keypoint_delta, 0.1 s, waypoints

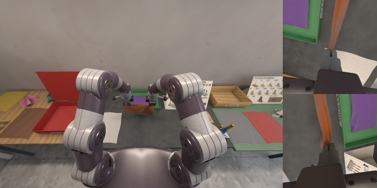R 76 624 444, -1 99 17, -1 -17 98, 2. L -103 625 447, 0 99 16, -1 16 -99, 2. Base. Head 0 48. Camera 838, 0 74 67, 100 0 0

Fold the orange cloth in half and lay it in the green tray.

R510492522500496521500496511 L510492522500497521500495511 B500500500 E503499
